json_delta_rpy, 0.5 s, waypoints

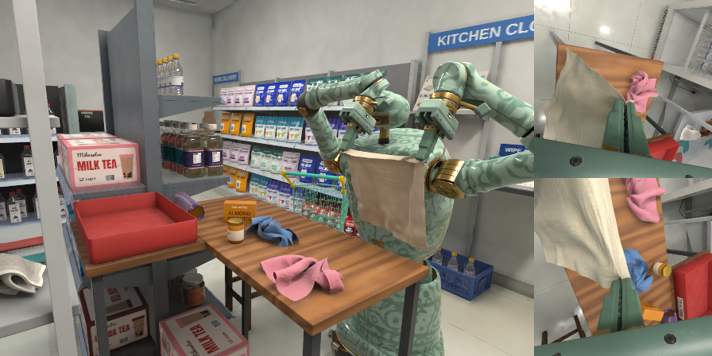R 477 76 277, 50 0 -87, 87 1 50, 1. L 475 310 279, 50 0 -87, 87 0 50, 2. Base. Camera 1200 712 374, -56 -80 -20, -82 57 2

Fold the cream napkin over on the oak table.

{"right": {"position": {"x": -1.3, "y": 0.0, "z": 1.1}, "rotation": {"roll": 0.0, "pitch": -0.1, "yaw": 0.0}, "grip": 0.00}, "left": {"position": {"x": -1.6, "y": 0.5, "z": 1.4}, "grip": 0.00}}
